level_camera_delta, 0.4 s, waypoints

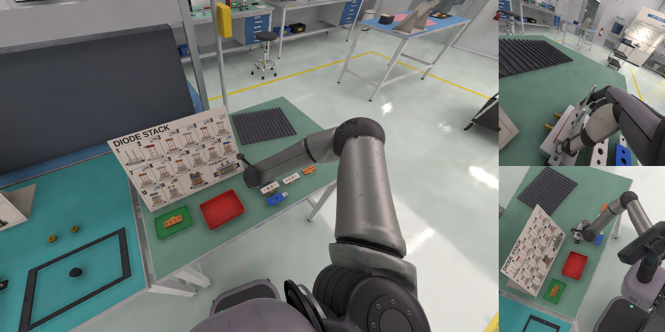R 55 604 447, -21 88 42, 87 -2 49, 52, tips 12 -9 102, 12 73 107, 6 38 53, -9 36 47. Base. Head -18 52. Camera 672, 0 79 61, 100 0 0

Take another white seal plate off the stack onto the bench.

R500494500500500501491t501504501i501491500m500500500r500500500 B500500500 E500499
